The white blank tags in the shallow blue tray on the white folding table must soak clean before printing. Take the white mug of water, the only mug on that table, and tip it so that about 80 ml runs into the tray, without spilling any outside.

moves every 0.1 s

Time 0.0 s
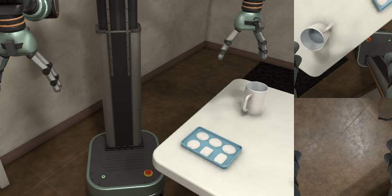C533 R424589401500600500599500511126t500425646i512574647m488574647e415556476 L579596468500600500401500489126t500575645i512426647m488426647e598527545

R499499501 L499499501t500499500i500501500m500501500
L500500501500502501500t500495500i500505500m500505500
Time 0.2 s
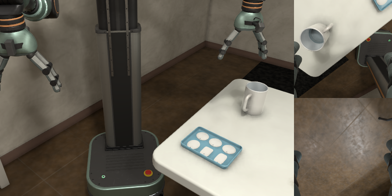C533 R424589401500600500599500511126t500425646i512574647m488574647e415556476 L579596468500600500401500489126t500574646i512427647m488427647e598527545

L502501501500504502500i500505500m500505500
L505503500501508505500t500495500i500505500m500505500
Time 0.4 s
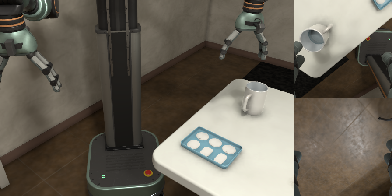C533 R424589401500600500599500511126t500425646i512574647m488574647e415556476 L580596468498600501400498493122t500570646i512431647m488431647e598526545

L508506498501513509500t500496500i500504500m500504500
L512509498500519512500t500497501i500503501m500503501
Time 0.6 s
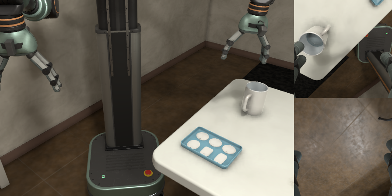C533 R424589401500600500599500511126t500425646i512574647m488574647e415556476 L582598468490600502401490503117t500568646i512434647m488434647e598526544

L515511498498524515500t500487503i500510502m500510502
L517511500495525517500t500498501i500503501m500503501
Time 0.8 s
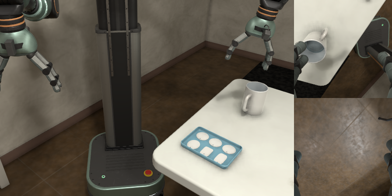C533 R424589401500600500599500511126t500425646i512574647m488574647e415556476 L585601467480598503404479521107t500562648i512438648m488438648e599526544

L518511502492525518500t500491501i500508501m500508501
L519510504489525518500t500506497i500495498m500495498
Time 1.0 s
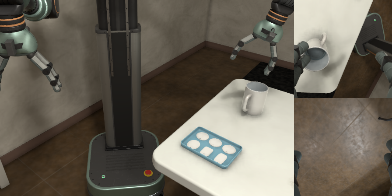C533 R424589401500600500599500511126t500425646i512574647m488574647e415556476 L589603467467595502413469538102t500560648i512441648m488441648e599525543

L518510505486525518500t500506498
L517509507484523517500
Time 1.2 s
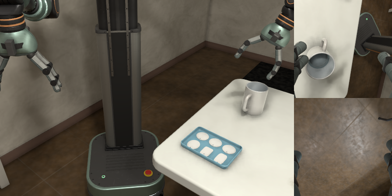C533 R424589401500600500599500511126t500425646i512574647m488574647e415556476 L592605468458591500422464552111t500564646i512437647m488437647e598526542

L516507509482522516500
L516507511479521515500i500499500m500499500
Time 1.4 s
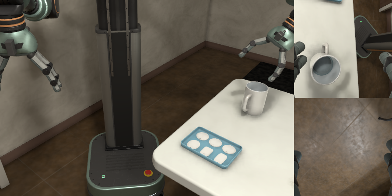C533 R424589401500600500599500511126t500425646i512574647m488574647e415556476 L596607470444583495439464571116t500567646i512434646m488434646e597528541

L515506512476519514500
L513506514476517512500
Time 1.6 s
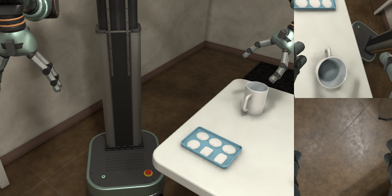C533 R424589401500600500599500511126t500425646i512574647m488574647e415556476 L599608472435575489452471583116t500567646i512434647m488434647e596530540

L512504515475516510500
L509503513478513507500
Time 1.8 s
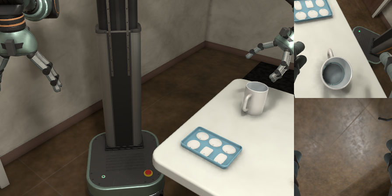C533 R424589401500600500599500511126t500425646i512574647m488574647e415556476 L601609475429569484463484591116t500567646i512434647m488434647e595532538

L507502511481510505500
L504501508486507503500
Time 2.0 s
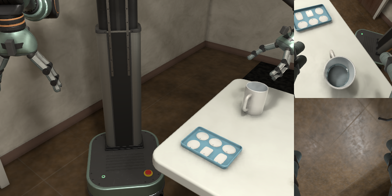C533 R424589401500600500599500511126t500425646i512574647m488574647e415556476 L602609476426565481468492594116t500567646i512434647m488434647e594534536

L502500506490504502500
L501499504
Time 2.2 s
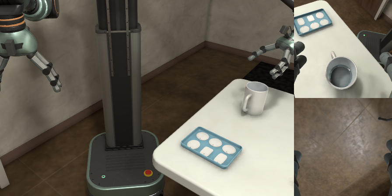C533 R424589401500600500599500511126t500425646i512574647m488574647e415556476 L603610477424562478471500596116t500567646i512434647m488434647e594535535

L500499503498501500500
hold
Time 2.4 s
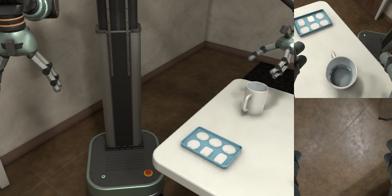C533 R424589401500600500599500511126t500425646i512574647m488574647e415556476 L603610478424561478472500596116t500567646i512434647m488434647e594535535

hold
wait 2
L498498501
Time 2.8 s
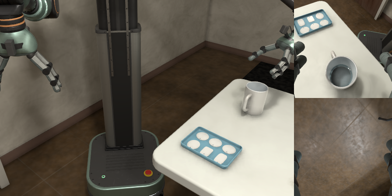C533 R424589401500600500599500511126t500425646i512574647m488574647e415556476 L603610478424561478472500596116t500567646i512434647m488434647e594535535

L497497502
hold
